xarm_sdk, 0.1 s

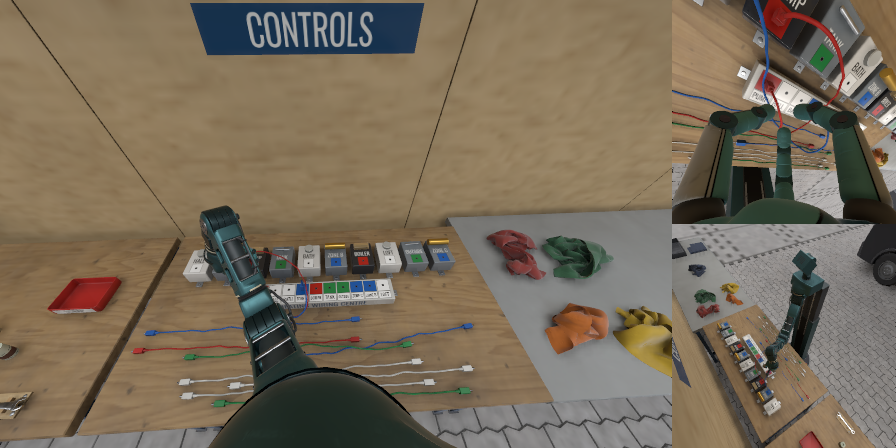R 528 192 165, 6 -31 -95, -5 -95 30, 26, tips 0 -21 153, 19 11 152, -19 11 152. Base. Camera 111 -12 771, 69 -11 -72, -16 -99 0
arm.set_servo_cartesian([528.1, 191.7, 165.3, 162.4, -4.1, -2.0])
arm.set_gripper_position(152)
arm.move_thumb(0.0, -21.1, 152.6)
arm.move_index(19.1, 11.0, 152.0)
arm.move_middle(-18.6, 10.7, 152.1)
base.move(0.0, 0.0, 0.0)

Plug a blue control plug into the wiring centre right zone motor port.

arm.set_servo_cartesian([515.2, 166.1, 173.2, 165.9, -12.3, -9.5])
arm.move_index(19.9, 10.9, 152.2)
arm.move_middle(-19.2, 10.9, 152.0)
base.move(0.1, 0.0, 0.0)
